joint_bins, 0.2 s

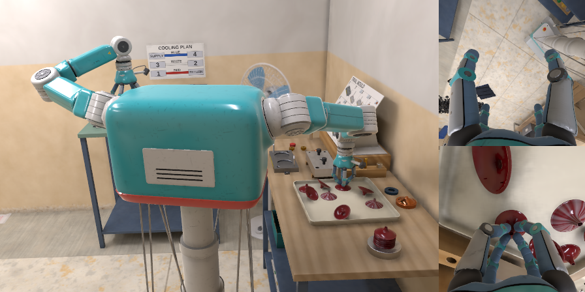R joints 55 57 -79 57 91 -62 -79, 509 -475 29, 0 -1 -100, 0 100 -1, 9, tips 0 -11 122, 14 0 123, 0 11 122, -12 0 122. L joints 66 82 -36 116 -73 109 -37, 367 356 398, 0 0 -100, 0 -100 0, 126, tips 0 73 123, 73 0 123, 0 -73 123, -73 0 123. Torso joints 585. Base. Camera -1036 -324 796, 91 21 -37, 21 -98 -5

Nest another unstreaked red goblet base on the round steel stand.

128 128 128 128 128 128 128 0 128 128 128 128 128 128 128 128 128 128 128 128 128 128 128 128 128 128 128 255 128 128 128 128 128 128 128 128 128 128 128 128 128 128 128 128
